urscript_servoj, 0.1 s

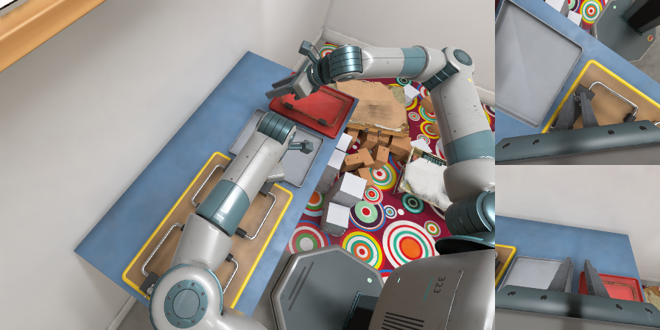R joints 88 69 -75 118 -115 72 49, 668 -389 128, 67 3 -74, 4 -100 0, 34. L joints 99 -1 -91 88 -81 90 -48, 537 -130 56, 0 0 -100, -69 72 0, 15. Torso joints 530. Camera 442 141 735, 22 -38 -90, -84 -55 3
servoj([1.5382, 1.2087, -1.3177, 2.0559, -2.0150, 1.2595, 0.8501]) # right
rq_move(187) # right
servoj([1.7282, -0.0169, -1.5842, 1.5283, -1.4153, 1.5661, -0.8360]) # left
rq_move(224) # left
set_torso([0.530])

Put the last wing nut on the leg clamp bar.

rq_move(186) # right
rq_move(177) # left
